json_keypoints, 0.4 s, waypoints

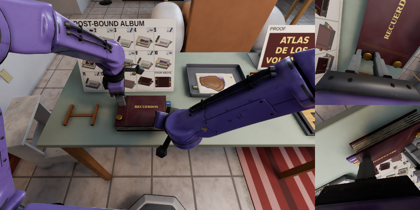R 422 10 63, 59 27 -76, -2 95 32, 0. L 504 178 60, 0 0 -100, -98 -19 0, 33. Base. Head 4 53. Camera 123 5 546, 60 4 -80, 7 -100 0
{"right": {"points": [350.7, -22.2, 154.3, 421.8, 0.3, 59.8, 421.4, 19.3, 66.2]}, "left": {"points": [504.0, 177.9, 179.6, 478.0, 172.9, 59.6, 529.6, 183.1, 59.5]}, "base": [0.0, 0.0, 0.000], "head": [0.071, 0.930]}

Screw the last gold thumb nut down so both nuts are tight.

{"right": {"points": [351.6, -22.3, 151.5, 422.1, 0.0, 56.4, 421.7, 19.1, 62.8]}, "left": {"points": [504.2, 177.9, 179.4, 488.0, 174.6, 59.5, 519.9, 181.5, 59.4]}, "head": [0.072, 0.929]}
